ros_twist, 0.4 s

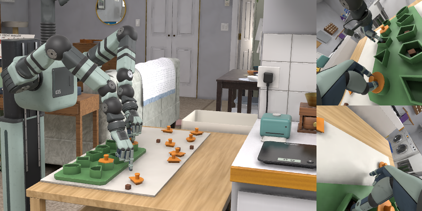R 583 -233 796, -16 8 -98, 87 -45 -18, 58, tips 12 -9 103, 13 86 105, 5 36 62, -8 33 55. L 498 -38 826, 1 -7 -100, -83 55 -5, 3, tips 13 -28 104, 14 -49 105, 6 -38 53, -9 -36 47. Base. Camera 1435 -1621 1305, -45 87 -18, 89 46 2

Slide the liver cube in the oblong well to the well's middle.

right_twist: {linear: {x: 0.000, y: 0.000, z: 0.000}, angular: {x: 0.00, y: 0.00, z: 0.00}}
right_gripper: {position: 0.058}
right_thumb: {thumb_x: 0.000, thumb_y: 0.000, thumb_z: 0.000}
right_index: {index_x: 0.000, index_y: 0.000, index_z: 0.000}
right_middle: {middle_x: 0.000, middle_y: 0.000, middle_z: 0.000}
right_ring: {ring_x: 0.000, ring_y: 0.000, ring_z: 0.000}
left_twist: {linear: {x: 0.000, y: 0.000, z: 0.000}, angular: {x: 0.00, y: 0.00, z: 0.00}}
left_gripper: {position: 0.000}
left_thumb: {thumb_x: 0.000, thumb_y: 0.000, thumb_z: 0.000}
left_index: {index_x: 0.000, index_y: 0.000, index_z: 0.000}
left_middle: {middle_x: 0.000, middle_y: 0.000, middle_z: 0.000}
left_ring: {ring_x: 0.000, ring_y: 0.000, ring_z: 0.000}
cmd_vel: {linear: {x: 0.000, y: 0.000}, angular: {z: 0.000}}
